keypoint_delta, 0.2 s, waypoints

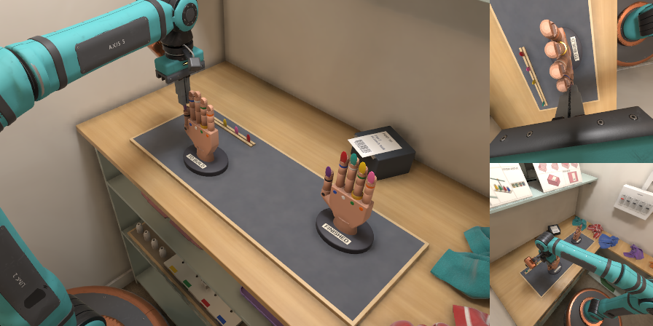R -154 572 901, 0 100 0, -72 0 -70, 1. Camera 1604, 0 66 75, 100 0 0

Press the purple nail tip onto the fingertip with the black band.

R500507500496500497502500503
